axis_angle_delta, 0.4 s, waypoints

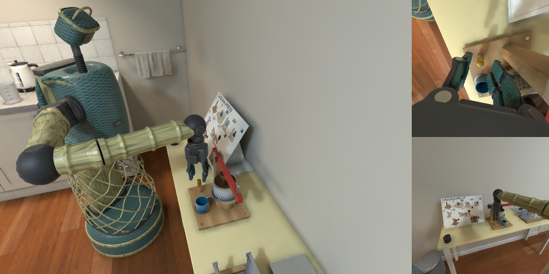R 770 -133 115, 0 0 -100, 98 21 0, 44. Camera 1162 -769 767, -41 74 -53, 89 45 -4

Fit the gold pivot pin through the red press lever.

position: 0.0 0.0 -3.7; rotation: 0.83 -0.52 -0.19 0.1
